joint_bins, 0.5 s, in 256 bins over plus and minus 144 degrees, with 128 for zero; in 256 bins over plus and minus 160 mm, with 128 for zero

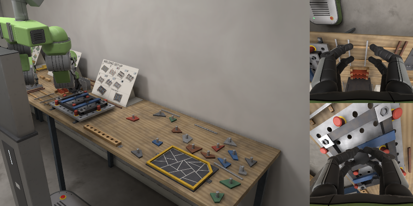R joints -52 36 44 16 141 118 -142, 440 259 125, 0 0 -100, 90 -44 0, 9, tips 19 -12 146, 18 13 146, -18 18 146, -18 -17 146. L joints 61 -23 92 42 57 -145 -95, 277 553 155, -1 0 -100, 2 100 0, 39, tips 18 27 146, 18 -28 146, -18 -27 146, -18 27 146. Torso joints 787. Base. Camera -631 -1396 873, 70 58 -41, 64 -77 0

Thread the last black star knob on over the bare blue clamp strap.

128 128 127 128 129 127 129 0 128 128 128 128 128 128 128 128 128 128 128 128 128 128 128 128 128 128 128 77 128 128 128 128 128 128 128 128 128 128 128 128 128 128 128 128
